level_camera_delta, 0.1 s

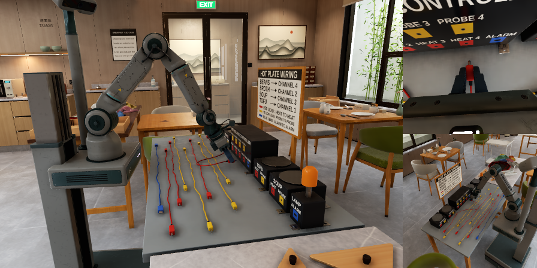R 122 399 1112, 48 87 7, 15 0 -99, 14. Base. Camera 441, -1 24 97, 100 3 0

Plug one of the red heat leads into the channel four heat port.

R521500505500499500486 B500500500
